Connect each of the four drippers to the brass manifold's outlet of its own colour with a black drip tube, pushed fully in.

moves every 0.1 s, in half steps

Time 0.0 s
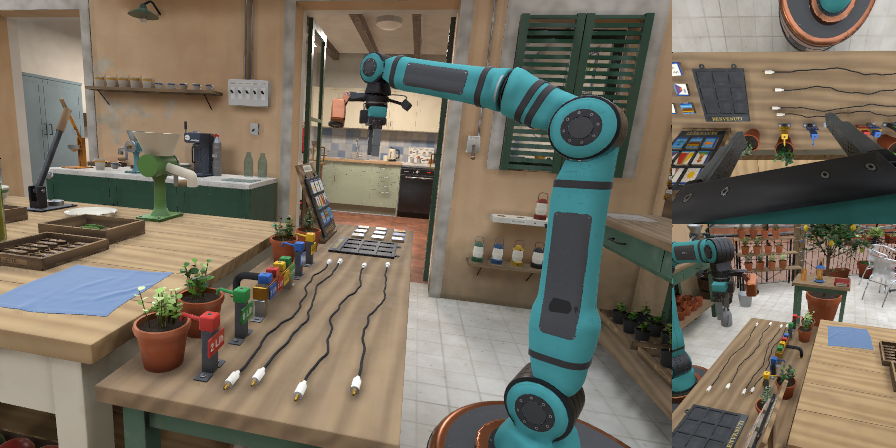C512 R526512537500600500503500400110

R502498498
E493510
E477535
E456567
E440594
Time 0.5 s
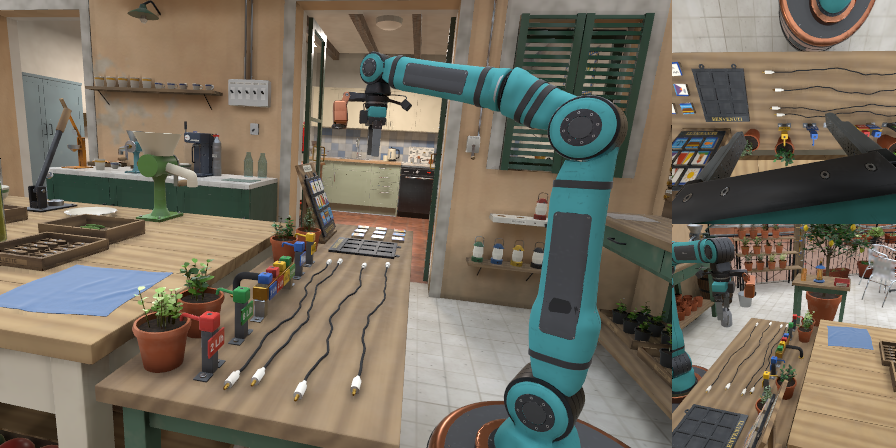C512 R526512537500600500503500400110

E434602
E443589
E462558
hold
hold
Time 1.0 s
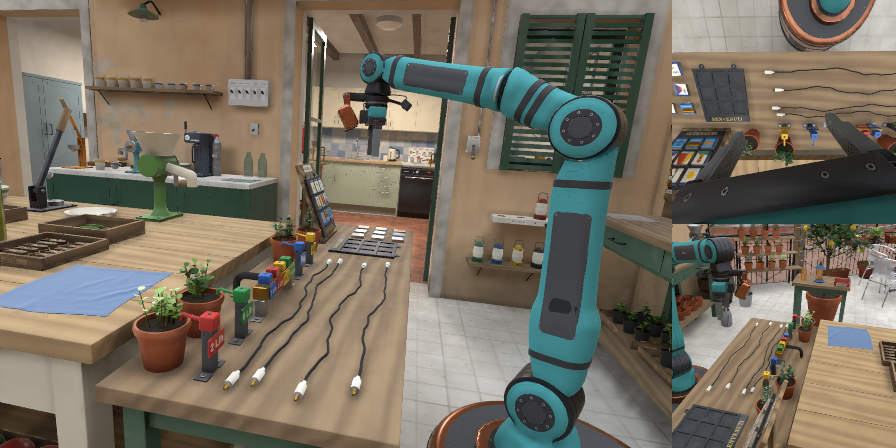C512 R526512537500600500503500400110

hold
hold
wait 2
R504504498502504502500
R508512500504510504500
R514528502508520508500
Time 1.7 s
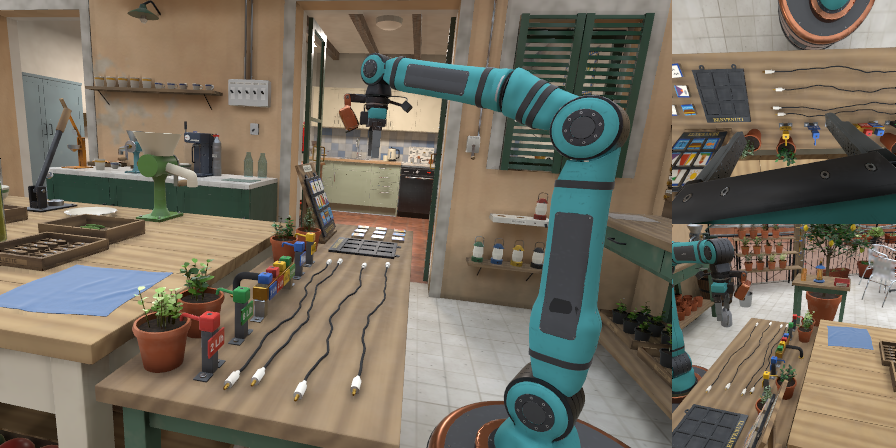C512 R527514537499600501500501400110

R518542504512528510495
R522554506516536512500
R522560507517540513486
R525562507518542514500
R524564508519542515486
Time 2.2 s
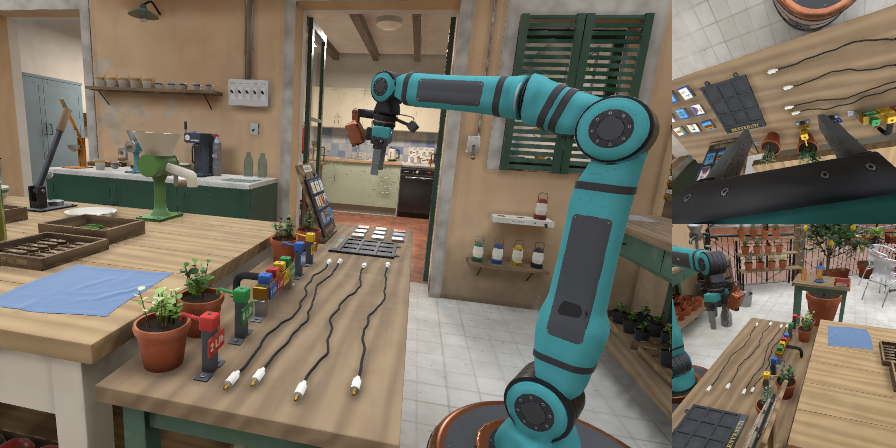C512 R531525539492599513473510404080

R525564508518542516500
R526564509519542515486
R525564510519544516500
R524564509518544516487
R523564508518542515500
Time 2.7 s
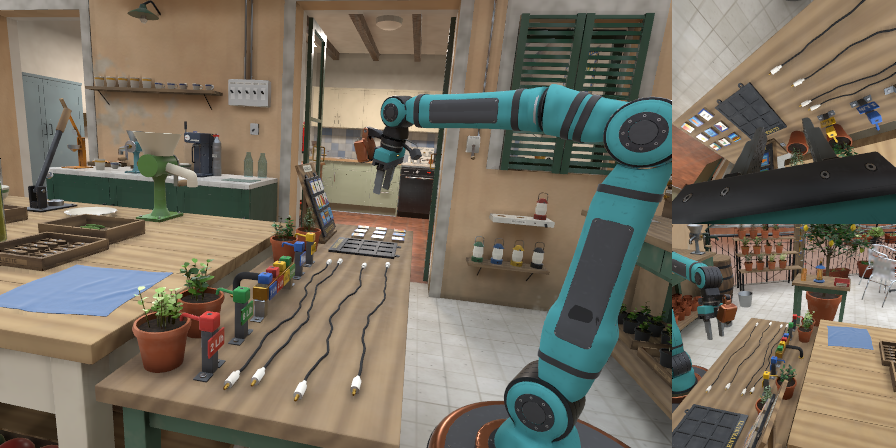C512 R535539541488595528444517419050

R523564509519542514486
R523564511518542514500
R522564510519542516492
R524564510518542516500
R522566509519542515500
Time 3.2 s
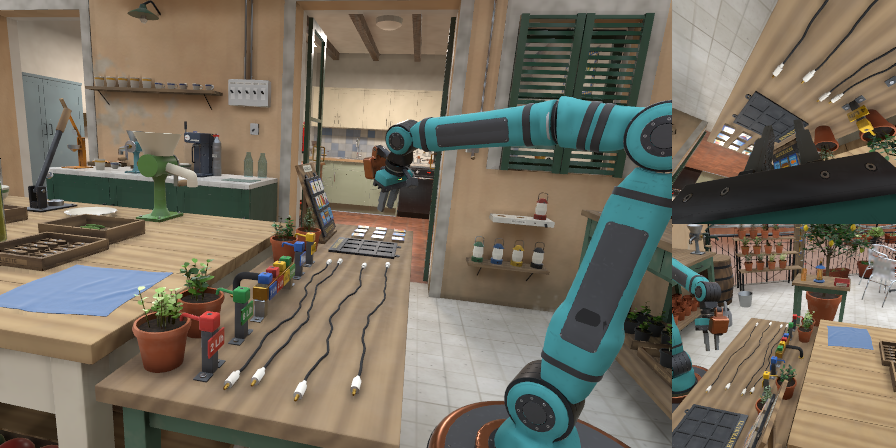C512 R539553544489589543421519442028

R521566509517542514500
R519566511517542514500
R519566511517544515500
R519566512519544516500
R518566510520544515500
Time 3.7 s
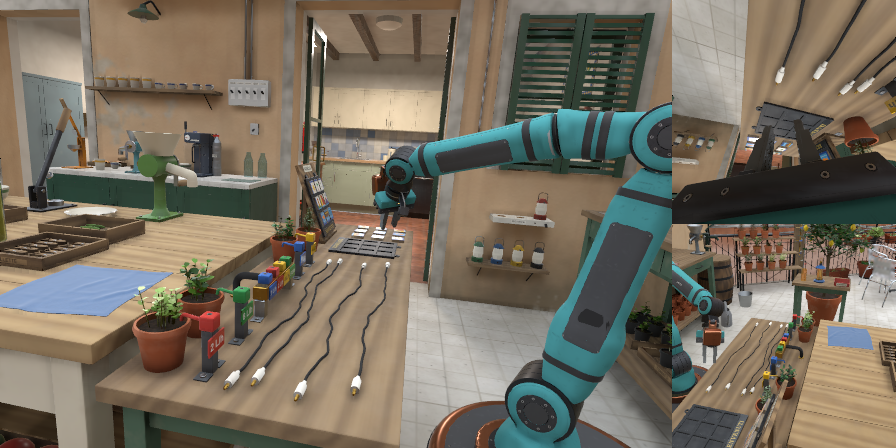C512 R543567546496582556405515471028

R516566510518542515500
R514566508517542515500
R513566509518542514500
R509566507516542514500
R508562507517540513500
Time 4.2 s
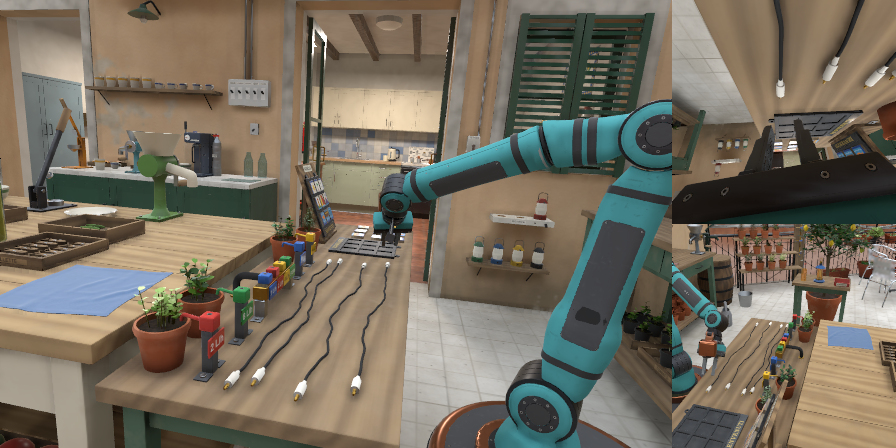C512 R545581548506575566400507502028

R506554504514534512500
R504544502512528509500
R502530500509520507500
R502520500505514505500
hold
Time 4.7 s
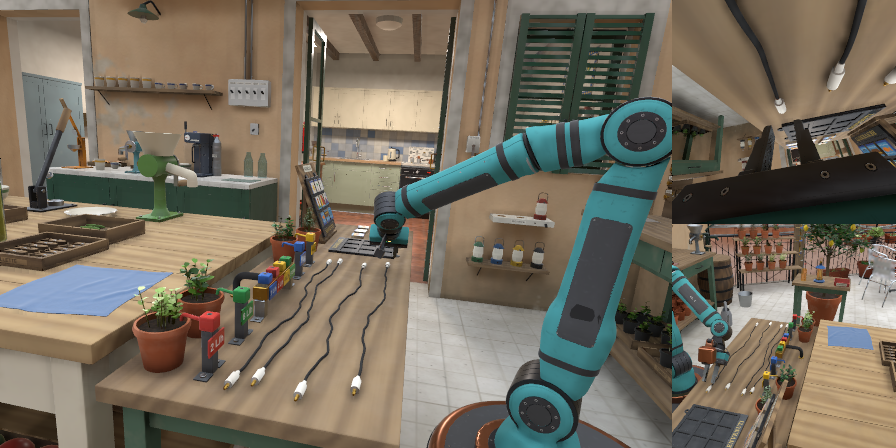C512 R546589548513571569402500519028

R502504500
hold
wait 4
R504496497
hold
hold
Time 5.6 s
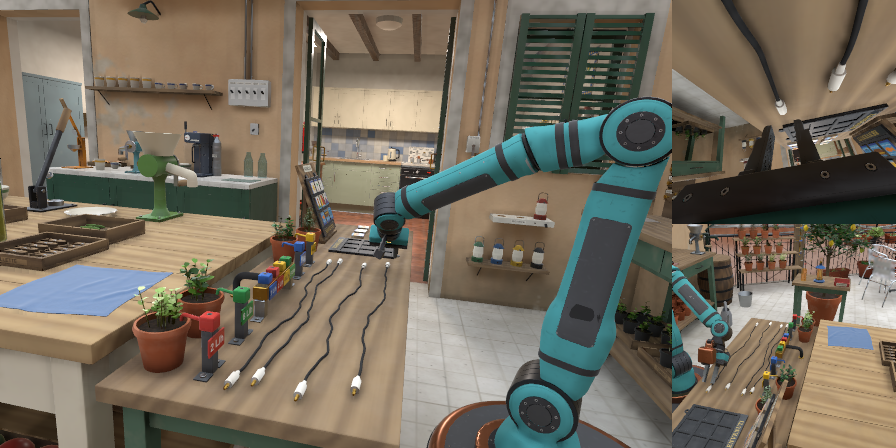C512 R546589548514571569402500520028

hold
hold
R500506500502500500500
R500514502
R500526502
R500532502
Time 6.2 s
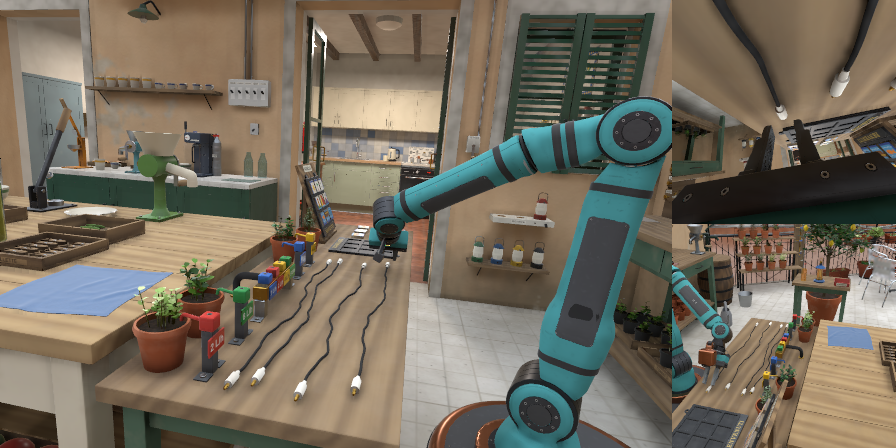C512 R546592549514570570402500520028

R500532500
R502528500
R502520500
R502514500
hold
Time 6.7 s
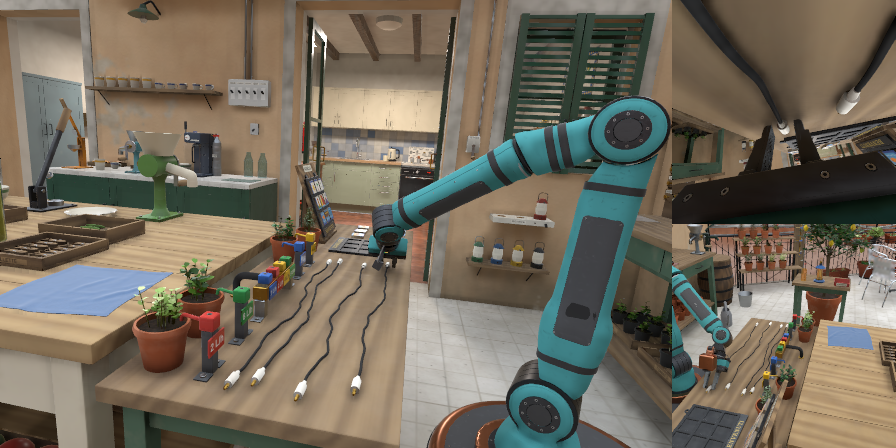C512 R546597549514570570402500520028

hold
hold
R502498498500500500472
hold
hold
hold
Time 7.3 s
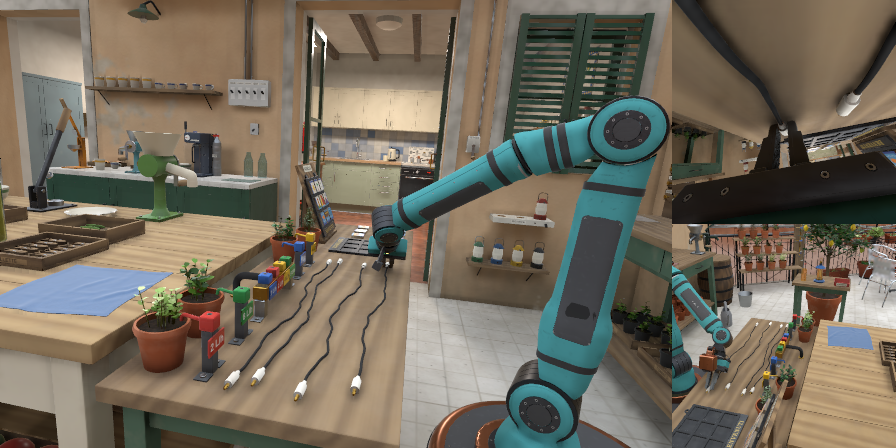C512 R545598549514570570402500520012

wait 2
R502484498499492494500
R499468494496482489500
R493448485494466477500
R487438472491450467500
R477436460489434459500
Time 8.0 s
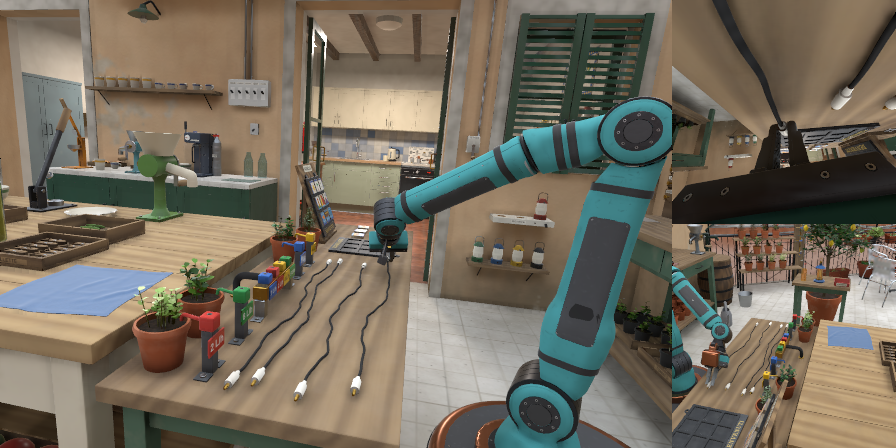C512 R544591547511571569401511504011

R472440451488426454500
R465446448491422453500
R461452445492422452500
R458458444495420453500
R456462441497420453500
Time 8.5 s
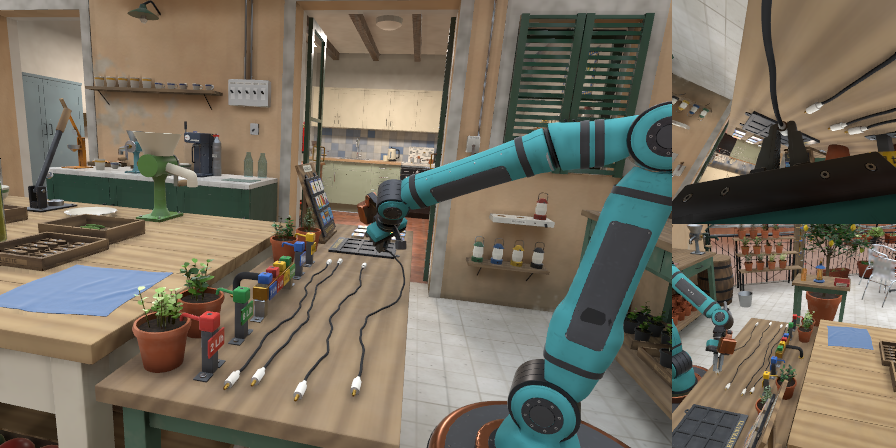C512 R537581536498574567422541453012

R455464443500418453500
R454466443501418454500
R452470443504418455500
R450472442505418455500
R447474441509418455500
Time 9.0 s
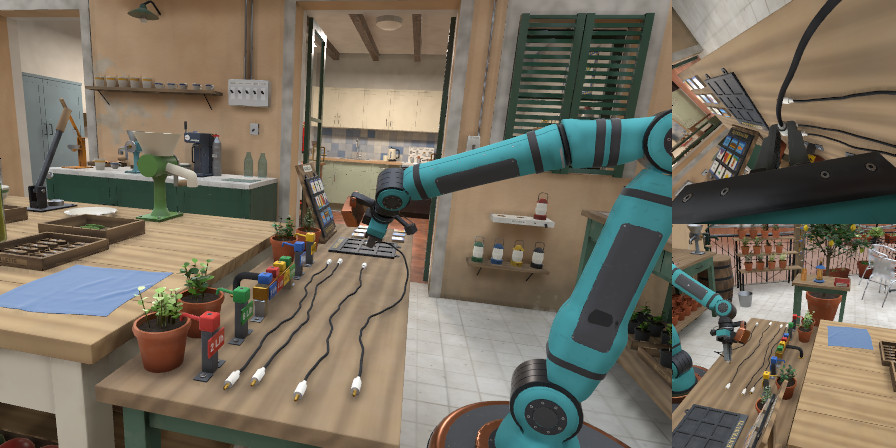C512 R527574525485576564476560423012

R446474441512418457500
R444476443512418458500
R444478442515418458500
R442480443517418458500
R441480443520418460500
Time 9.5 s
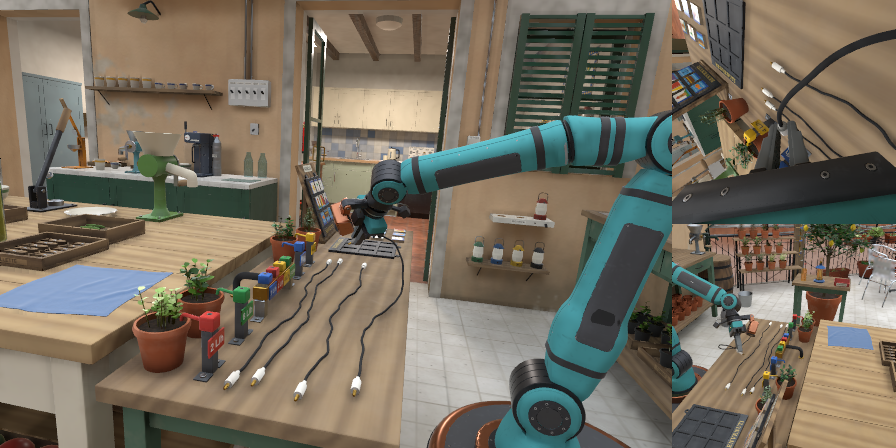C512 R516570513473576559539565434012

R439480442523418462500
R439482442524418463500
R436484442527418464500
R434486444528418465500
R432486443532418466500
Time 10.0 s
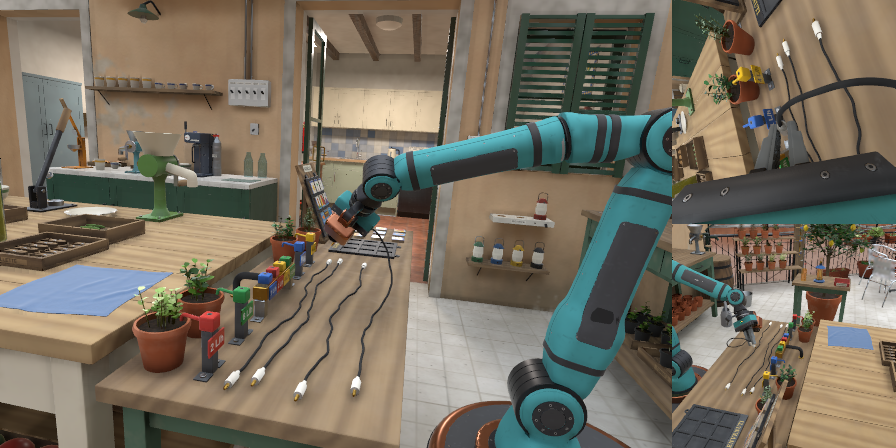C512 R502567501461575553581555482012

R432488443533420466500
R430490443536420467500
R428492445536420469500
R427494450539422471500
R425498453539424473500
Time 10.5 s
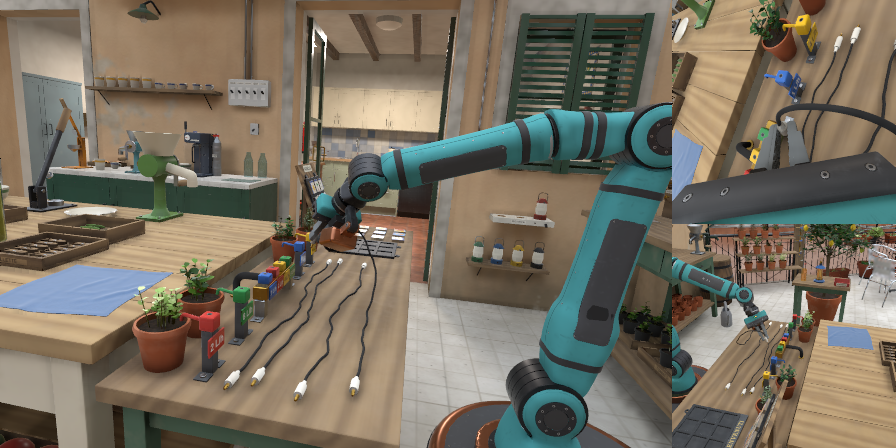C512 R488565490450573546585532542012

R431502464538430477500
R435508475535438480500
R447508486530450486500
R460508495522462488500
R472506501517472493500
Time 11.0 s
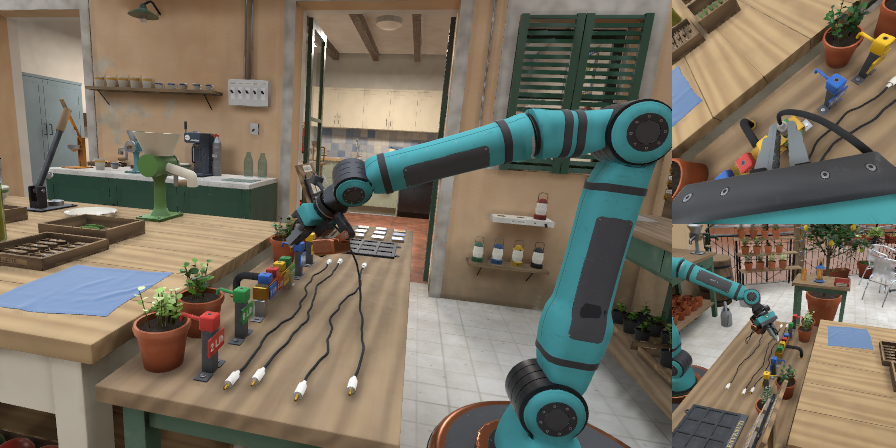C512 R475567485442570540562507578012

R482504504513480494500
R491504504508488497500
hold
hold
hold
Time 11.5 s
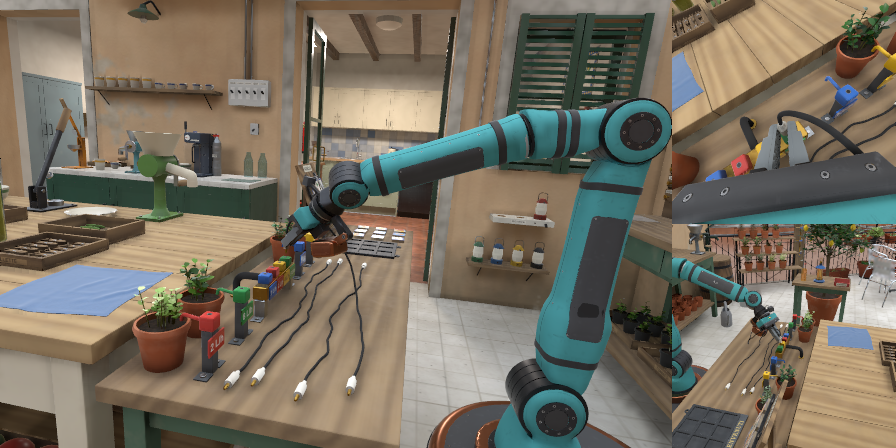C512 R472568486440570539555501584012

hold
hold
R501500502502498499500
R499504503503498498500
R498506504
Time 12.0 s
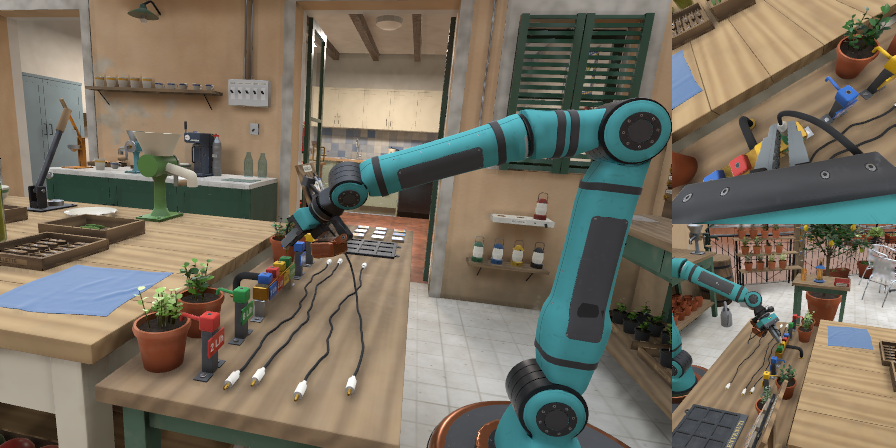C512 R472568486440570539554500584012

R499506503
R501508502
R502512499
R502516499
R502520499
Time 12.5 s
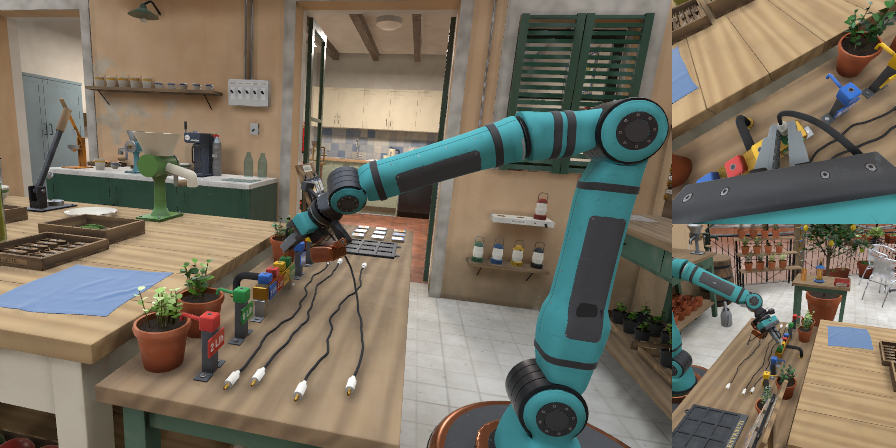C512 R472571486440570539554499584012

R502526499
R502536499
R502540499
R500544500
R502540499
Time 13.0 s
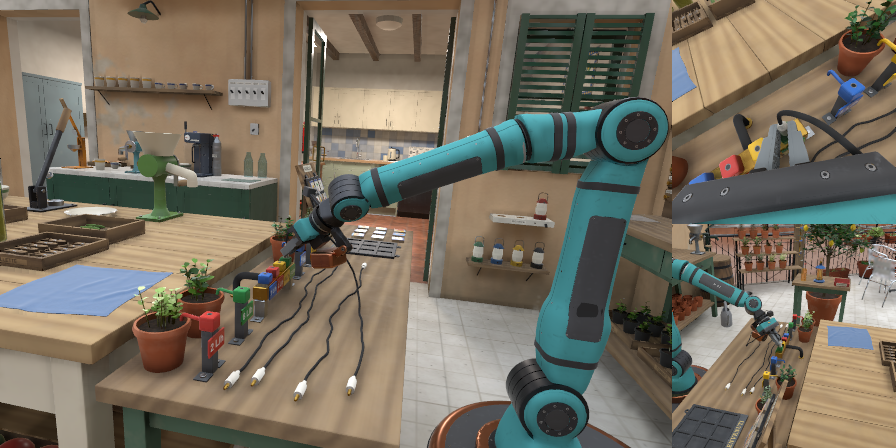C512 R472574486438567540554499584012

R502538499
R502526499
R500512500
R500502500
R502492499
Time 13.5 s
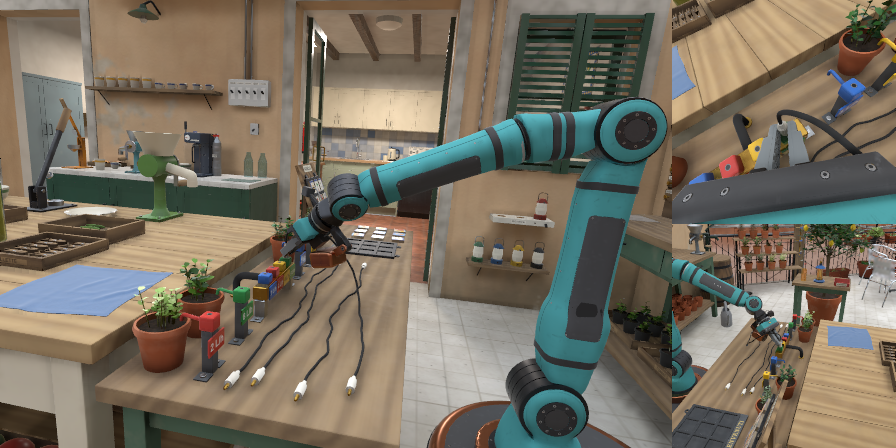C512 R472574486440569540554499584012

R502490499
hold
hold
hold
R503490498501500502514
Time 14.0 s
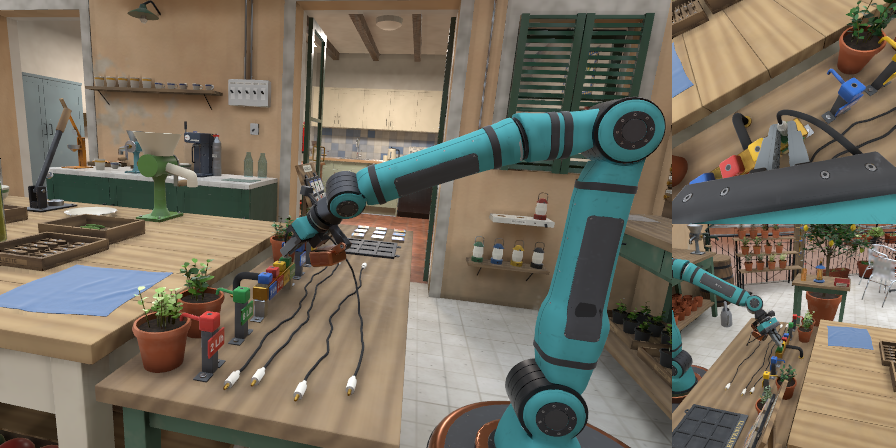C512 R472574486441570539554499584014

hold
hold
hold
R505494497
R514484489497500499500
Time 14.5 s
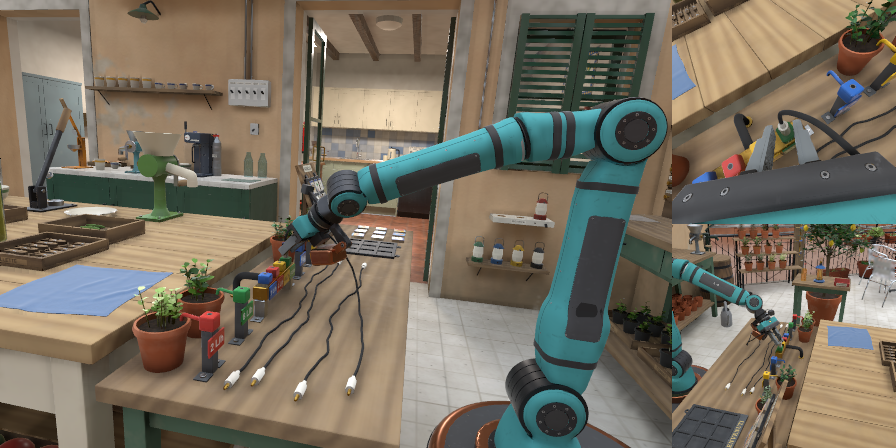C512 R472572486440570540554499584026

R528470473493504497500
R538460452484510494500
R543458434474516489500
R542462419467520486500
R537470410461522483500
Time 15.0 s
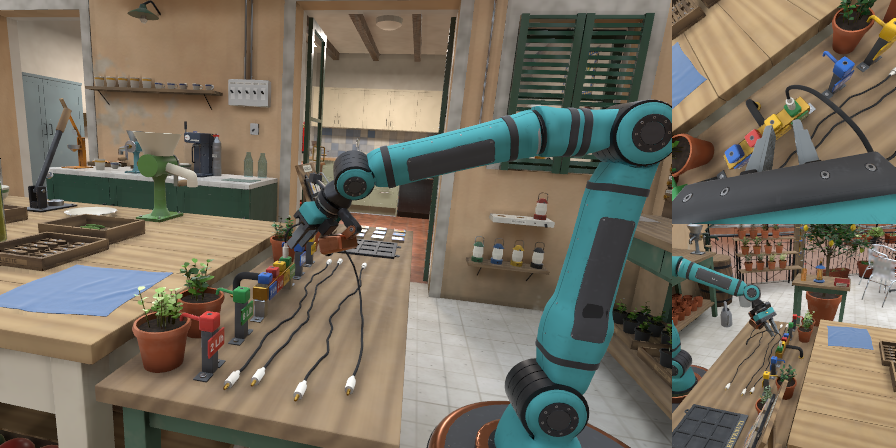C512 R479565474448578534562507578026

R531480406460524483500
R527486403458524483500
R524492401459524483500
R523498400459524484500
R519502399459524483500
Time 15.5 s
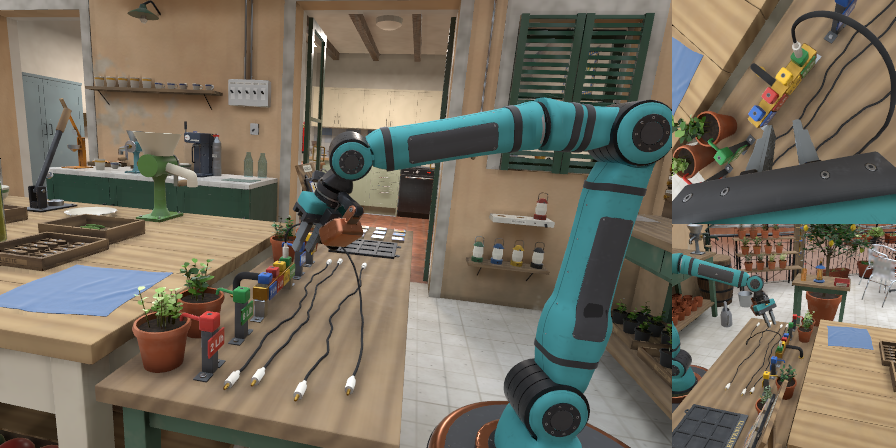C512 R484563455462591517575520563026

R516506400459524483500
R514508399458524482500
R513510399458526482503
R513512399459526483500
R512516399457524482500
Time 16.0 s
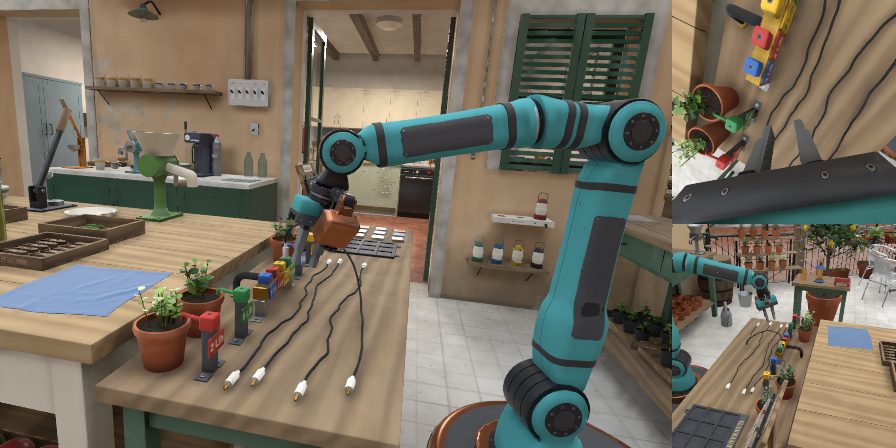C512 R487565434475597496588525542029

R513518399457524483500
R512520398457524483500
R511520399459524484500
R510524400459526484500
R509526399459526484500
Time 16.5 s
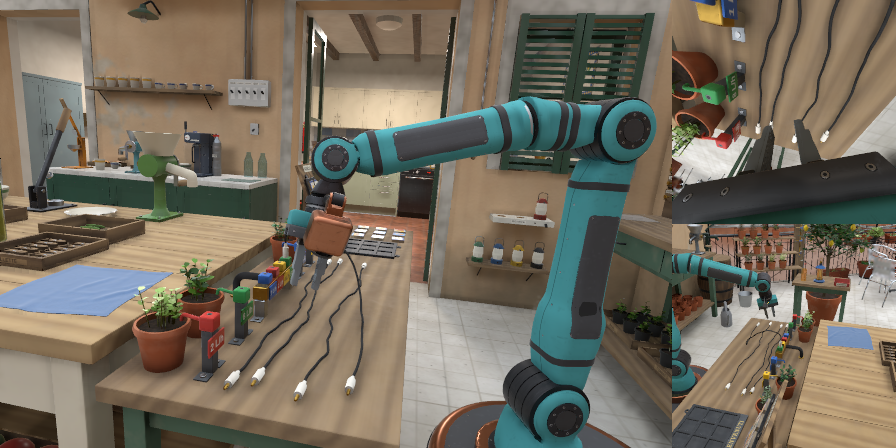C512 R489570414483595472596523519029

R510530400457526482500
R509532400458524483500
R508534402458524483500
R509540402457524483500
R509544406458524485500
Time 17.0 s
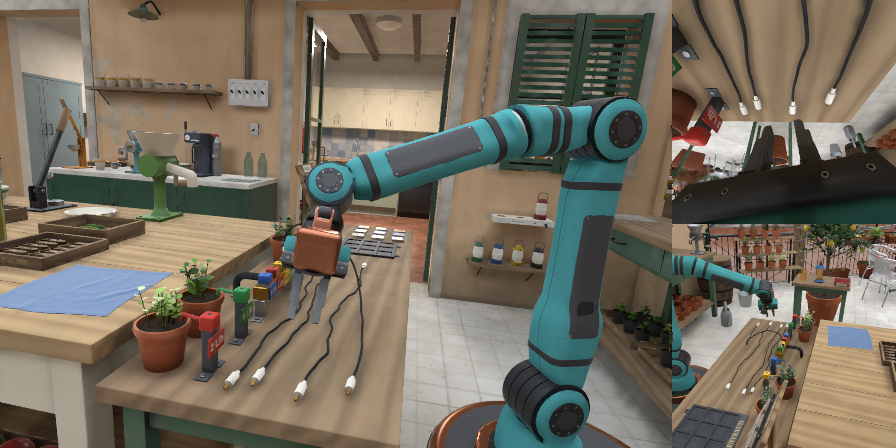C512 R491577393487585449599513496029

R509550414460524485500
R506552428465522486500
R505552445469520489500
R504546465477514491500
R503536481483510495500
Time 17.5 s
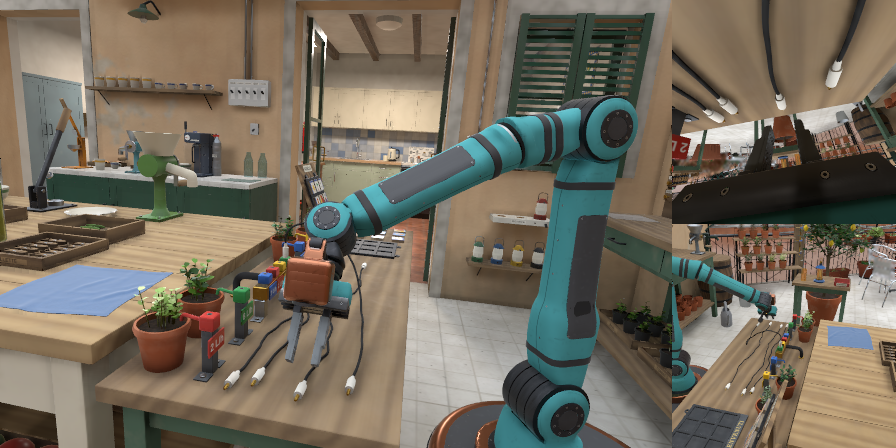C512 R492587381486573433598502481029

R503522491489506496500
R502510498
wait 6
R502498502
hold
hold
